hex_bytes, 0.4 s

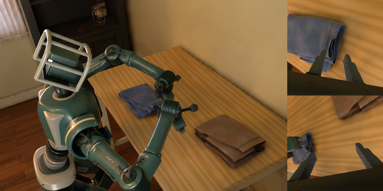R 55 868 1000, 13 81 58, 38 50 -78, 90. L -3 932 1246, -16 89 44, 42 46 -78, 40. Base. Camera 1834, -6 58 81, 99 10 0

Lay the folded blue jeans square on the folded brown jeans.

7CE65B93A77F74D7AB2DD7DC5FD8516D07DC7F18BD800800800
